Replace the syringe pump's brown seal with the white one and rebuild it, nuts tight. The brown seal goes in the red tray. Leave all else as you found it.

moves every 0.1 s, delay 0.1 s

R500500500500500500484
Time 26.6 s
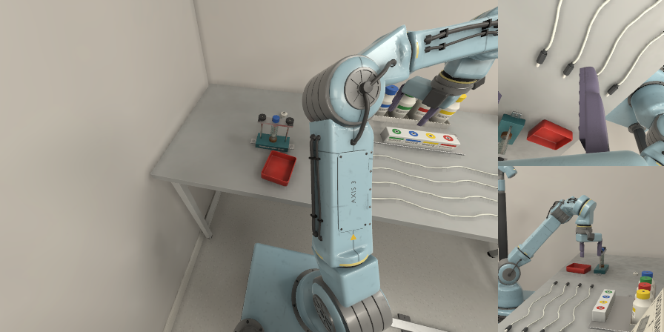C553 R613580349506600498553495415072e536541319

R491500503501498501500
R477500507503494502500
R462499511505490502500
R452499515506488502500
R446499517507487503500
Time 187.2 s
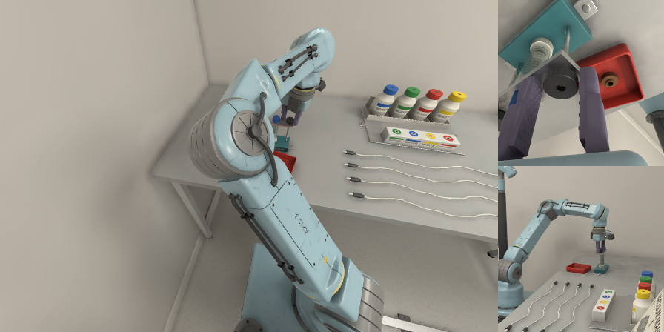C553 R534594366501600500584499446033e492545296

R502500507500446500500
R501500508500445500500
R499500508500444500500
R497500507500443500500
R496499506499443500500
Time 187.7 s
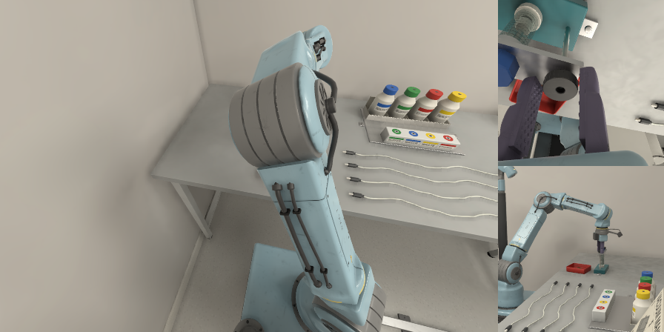C553 R534594369501600500594499534033e508533293

R494499505499443500500
R493500504500444501500
R493500502500444501500
R493500501500444500500
R492500499500444500500e512496498
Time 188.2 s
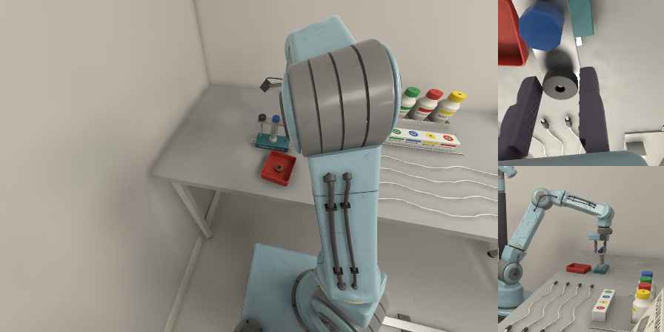C553 R531594372500600499514501599033e520528292

R492500498500444500500e510496497
R493500496500443500500
R495500495500443500500
R496500494500444500500
R497500493500444500500
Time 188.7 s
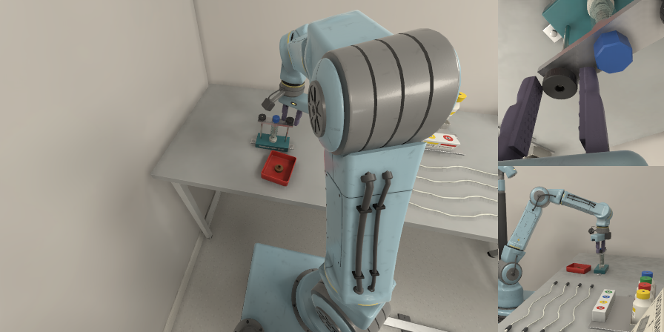C553 R527594370500600499414500551033e528525291

R499500492500445500500
R500500492500446500500
R502500493500447500500
R503500494500448500500
R504500495500449500500
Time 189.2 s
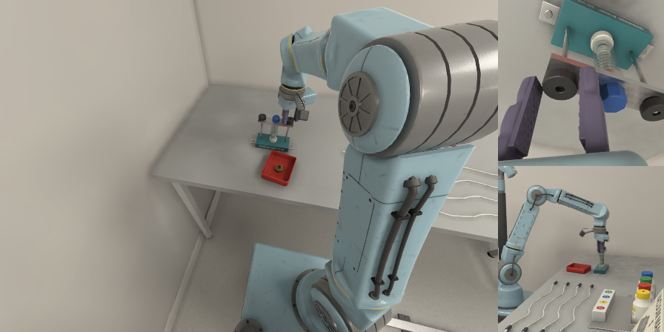C553 R527594366500600499412500453033e535522288

R505500495500448500500
R506500496500449500500e506498496
R507499497500451500500e504498497
R506500499500451500500
R507500500500451500500
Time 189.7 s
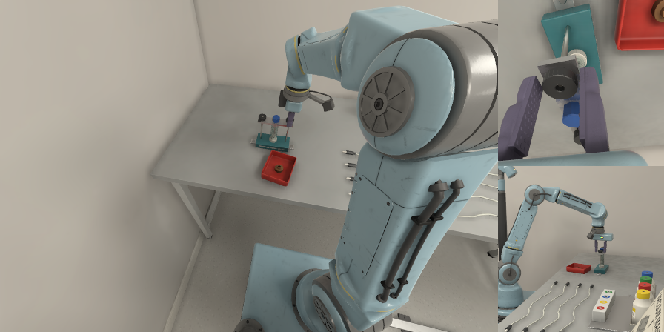C553 R530594364501600499488499401033e539521286

R507500501500451500500
R506500502500451500500
R506500504500451500500
R504500505500456500500
R501500505500465500500
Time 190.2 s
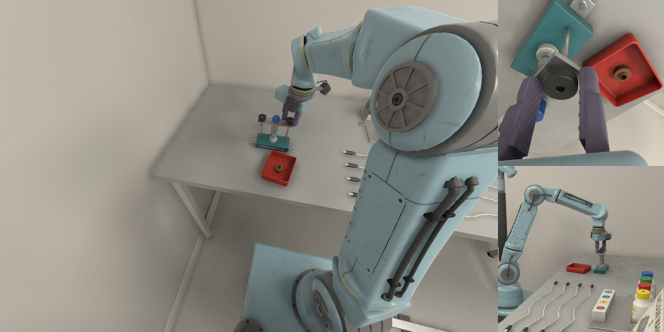C553 R534594365501600500572499430033e543521287

R500500503500479500500
R500500501500492500500
R500500500
hold
R500500500500500500483
hold
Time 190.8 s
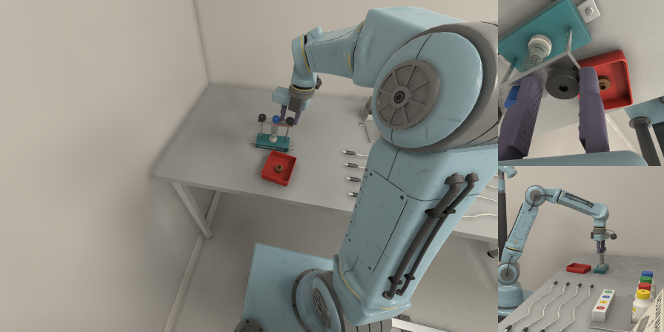C553 R534594366501600500587499451033e544521288

R499500500
hold
R499500500499501501500
R499500499499510501500
R498500498500521500500
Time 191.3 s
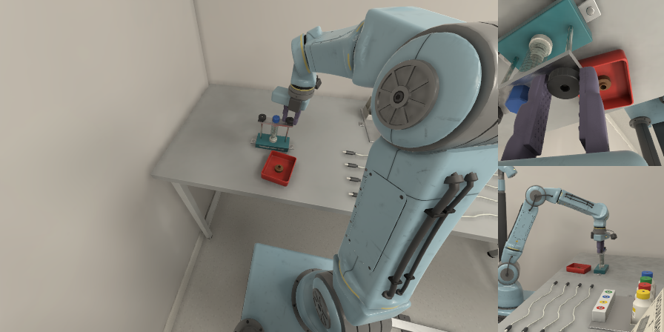C553 R534594367500600499587500451025e544521288

R497500498500533499500
R496500497500543500500
R495500498500549500500
R495500498500550500500
R495500499500550500500e490501498
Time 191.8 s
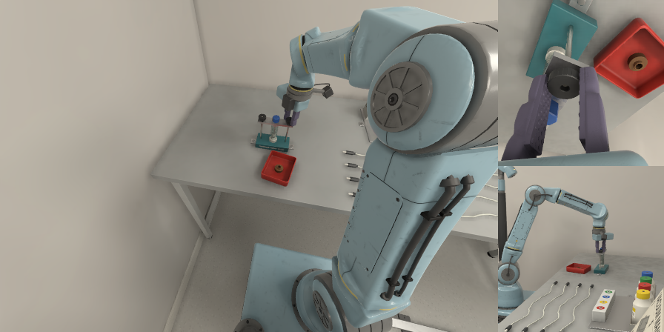C553 R532594365500600499539499408025e542521287

R494500500500550500500
R495500501500550499500
R495500502500551499500
R495500503500551500500
R496500504500551500500
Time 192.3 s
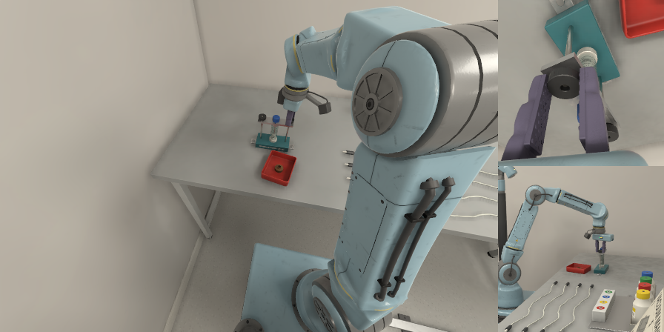C553 R529594365501600499447499415025e537521287

R497500505500553500500
R498500506500554500500e487503504
R499500506500554500500
R500500506500555500500
R501500506500555499500
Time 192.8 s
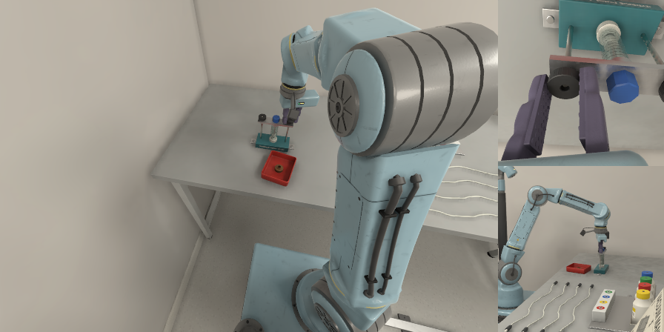C553 R528594368500600499400500498025e532523289

R502500506500555499500
R503500505500555500500
R504500504500554500500e485506503
R505500503500555500500
R505500502500555500500
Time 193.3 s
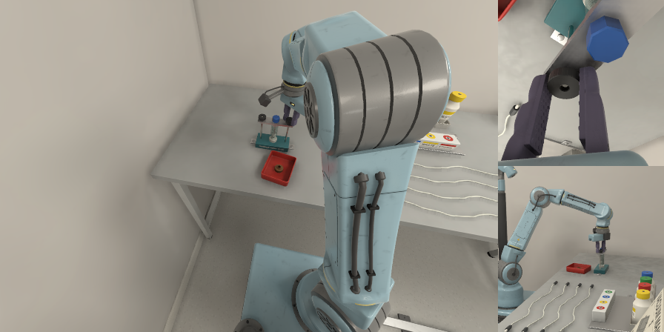C553 R529594370500600499448501585024e525525291

R506500501500555500500
R505500499500554500500
R505500498500554500500e480507502
R505500497500555500500
R504500496500555499500
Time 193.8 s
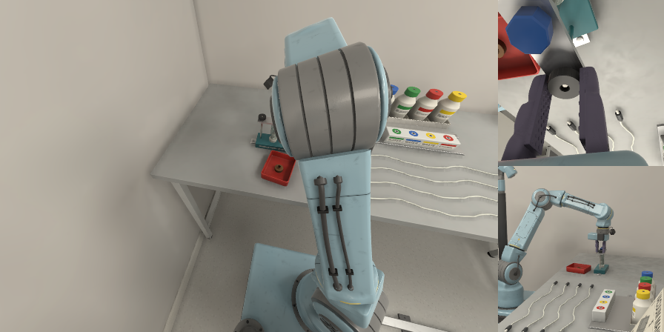C553 R532594371500600499547500588024e517529292

R503500496500555500500
R502500495500555500500
R501500495500554500500
R500500495500554500500
R499500495500555499500
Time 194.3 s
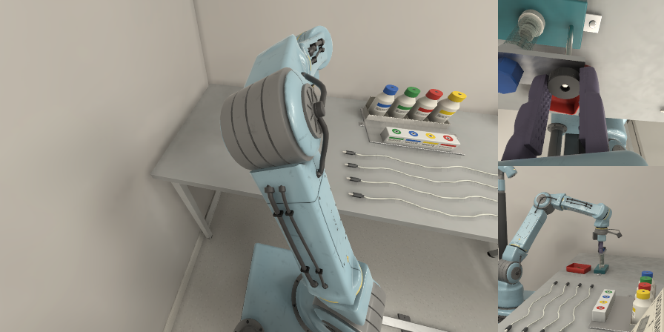C553 R534594368500600499600500505024e504535293

R498500495500553499500
R497500496500543500500
R498500497500532500500e479524510
R499500499500517500500
hold
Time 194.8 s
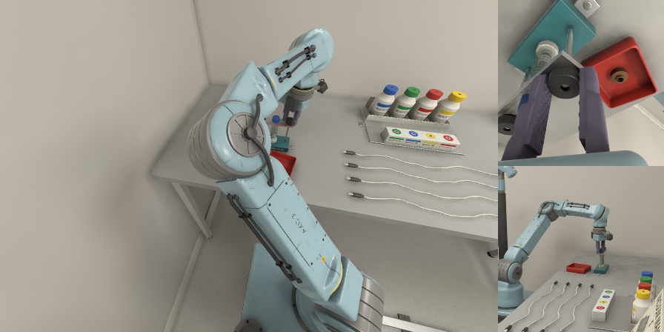C553 R533594366500600500569500428024e490548297

R500500500
hold
R500500500500499500510
R500500500500500500506
hold
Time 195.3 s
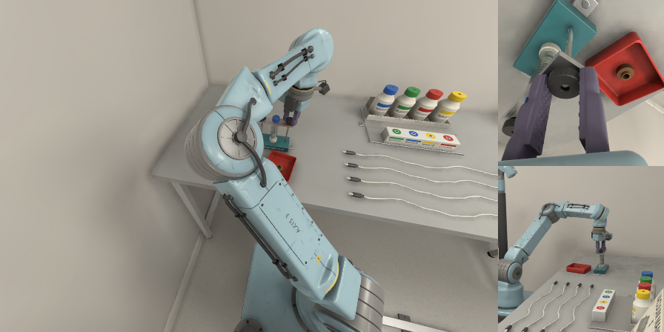C553 R533594366500600500565500424026e489549298

hold
R500500500500499500503
R501500500500495500500
R503500499500488500500
R504500500500477500500
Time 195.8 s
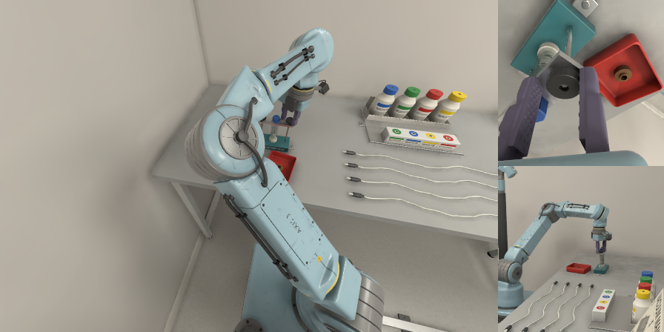C553 R533594366500600500569500428034e489548298

R504500503500465500500
R503500506500454500500
R502500507500447500500
R501499508500444500500
R499499508500444500500
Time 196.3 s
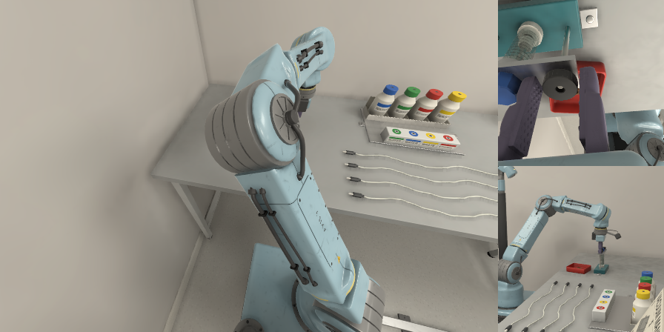C553 R535594368500600499600500499034e500538294

R497500507500444500500
R496500507500443501500
R495499506500443501500
R494500504500444500500
R492500502500445500500
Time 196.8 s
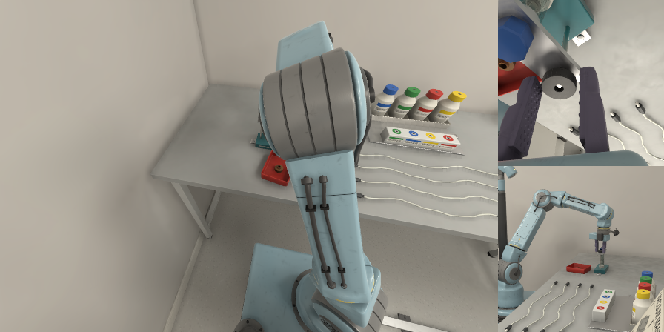C553 R533594371500600499548500588034e515530293

R492500501500445500500
R492500500500443500500e513495498
R493500498500443500500e511495498
R494500496500443500500
R494500495500443500500
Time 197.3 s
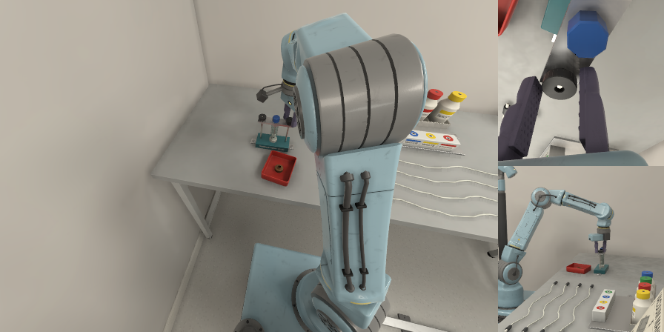C553 R529594371500600499447501585034e524526292

R495500494499443500500
R497500493499444500500
R499500492500445500500
R500500492500445500500
R501499493500447500500
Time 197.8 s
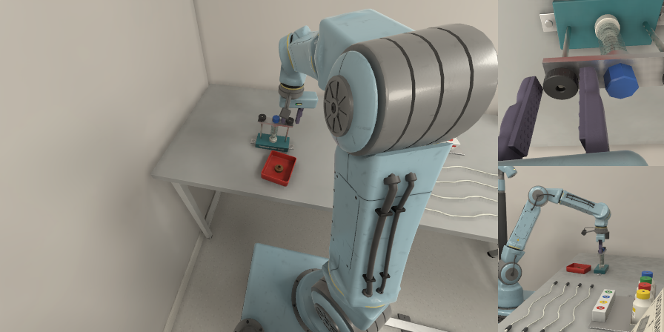C553 R527594368501600499400501505034e531523289

R502500494500449500500
R504500494500449501500
R505500495500448500500
R506500496500449500500e505498496
R506500497500450500500
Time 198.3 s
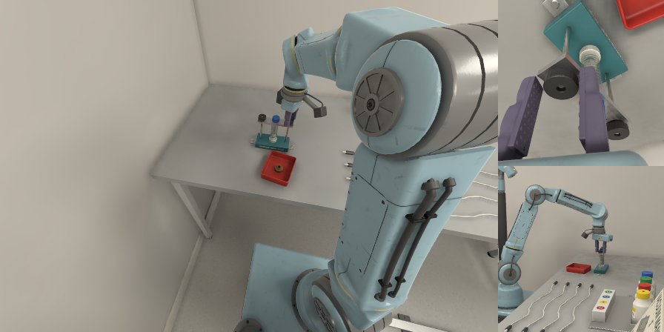C553 R529594365501600499449500414034e538521287

R507500499500451500500
R507500500500451500500
R507500501500450500500
R506500502500450500500
R506500504500451500500
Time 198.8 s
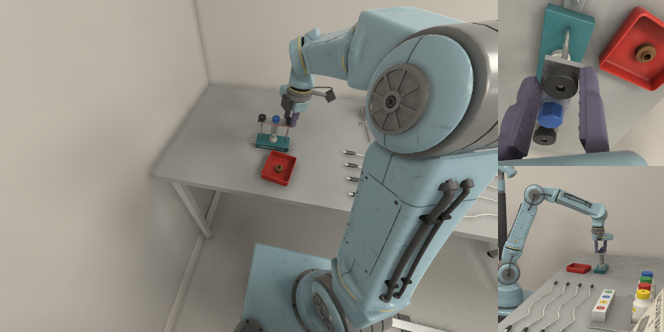C553 R533594364501600500539499408034e541521286

R504500504500456500500
R502500505499463501500
R500500504499475501500
R500500502500489500500
hold
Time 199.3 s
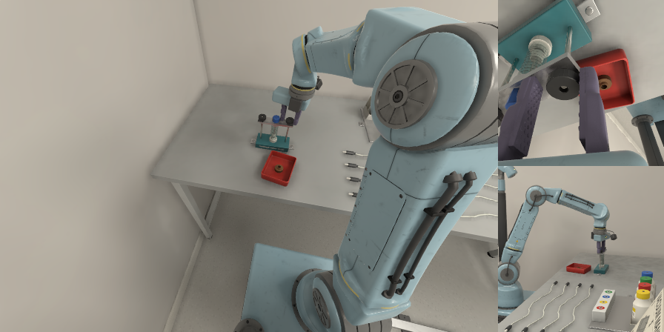C553 R534594366500600499587499451034e544521288

hold
R500500500500501500483
R500500500
R500501500
R500501500
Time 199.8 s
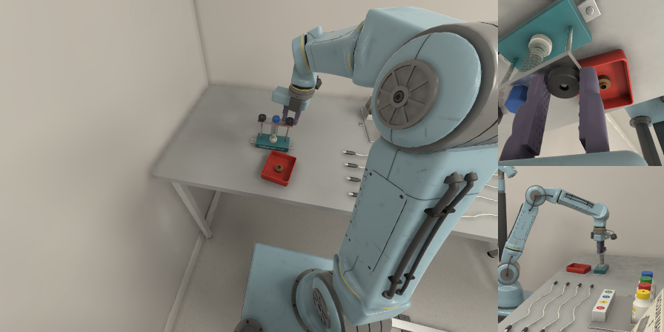C553 R534594366500600499587500451026e544521288

R499501500500502500500
R499501499500512500500
R498501498500524500500
R497501498500536500500
R496501497500544500500
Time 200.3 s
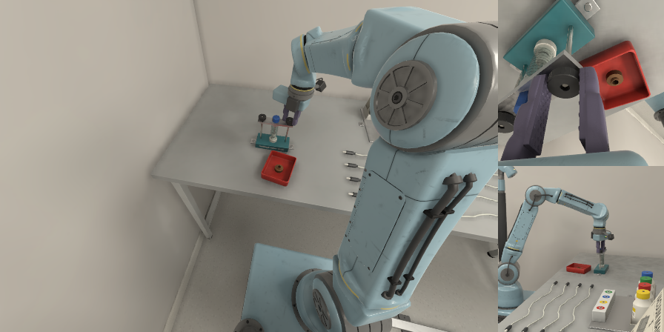C553 R533594366500600499577499436025e543521288

R495501498500548500500e490500498
R495501499500549500500
R495501500500549500500
R495501501500550500500
R495501502500551500500
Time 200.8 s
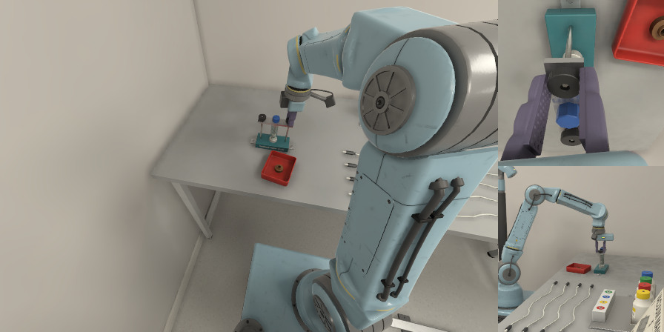C553 R531594365500600499490499401025e540521287

R495501503500551500500
R495501504500552500500
R496501505500552500500
R497501505500553500500e487504504
R498501506500553500500
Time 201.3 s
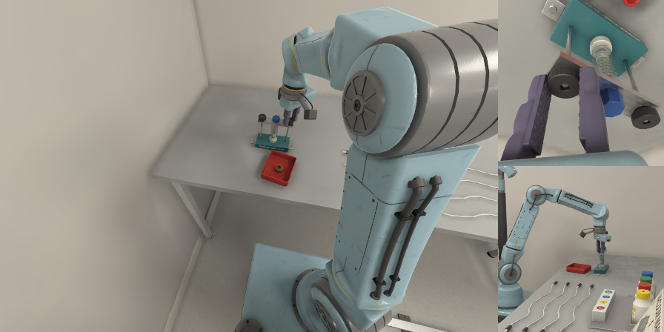C553 R528594366500600499412500453025e536522288

R499501506500553500500
R501501506500554500500
R502501506500555500500
R503501506500556500500
R504501505500557500500e484506505
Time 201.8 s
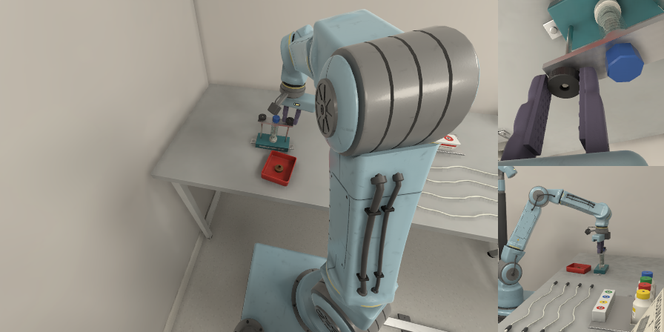C553 R528594369500600500414501551025e529524290

R505501504500557500500
R506501503500556500500
R506501502500556500500
R506501501500556500500
R506501499500556500500e481508502
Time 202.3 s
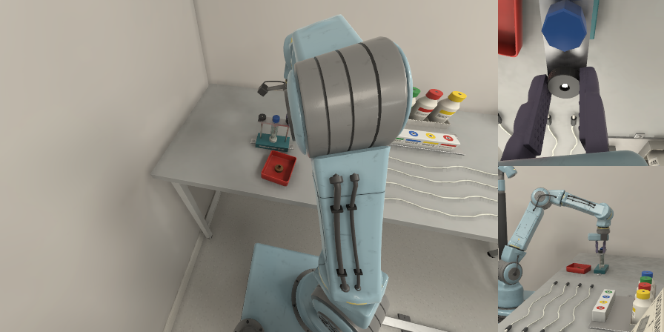C553 R530594371500600499493501600025e522527292

R506501498500556500500e478509502
R505501497500556500500e477510502
R504501496500556500500
R503501495500556500500
R502501494500557500500
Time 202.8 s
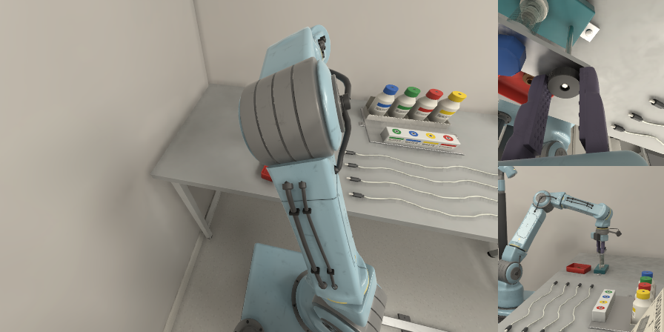C553 R533594369500600500589500546025e510532292

R501501494500557500500
R499501494500556499500
R499501495500551499500
R498501496500544500500
R498501497500536500500
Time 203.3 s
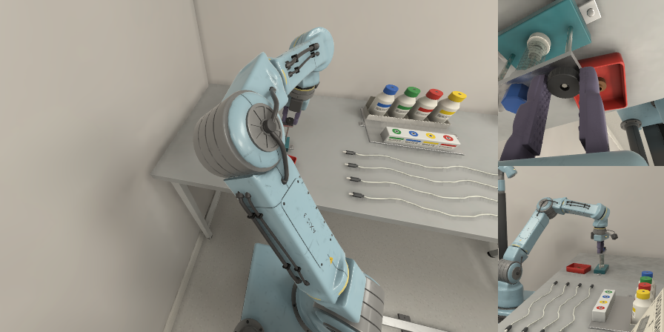C553 R533594366500600500587500450025e495542295

R498501498499527500500
R499501499499516500500
hold
hold
R500501500500501500510
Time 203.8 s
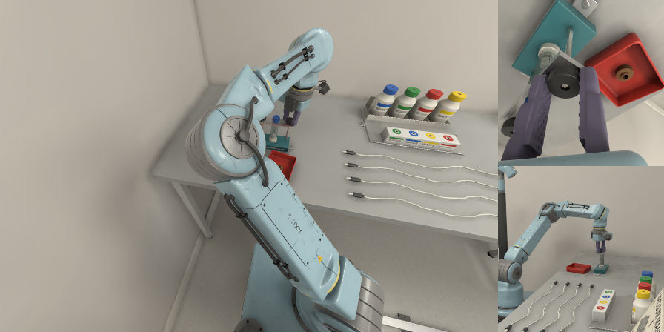C553 R533594366500600500566499425025e489548298

R500501500500501500506
hold
hold
hold
hold
R500487500500499500500
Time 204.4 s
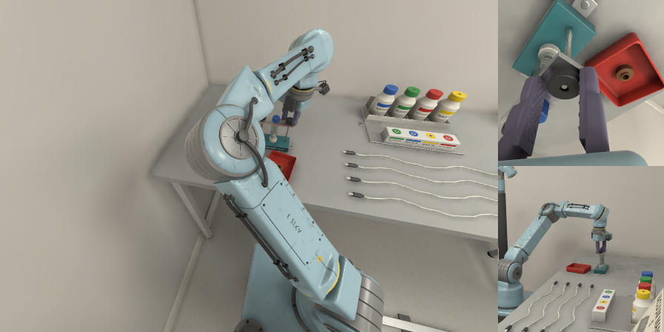C553 R533594366500600500565499424031e489548298

R499476500500495500503
R492475503500481500500
R485482507500467500500
R481492509500458500500
R479500510500454500500
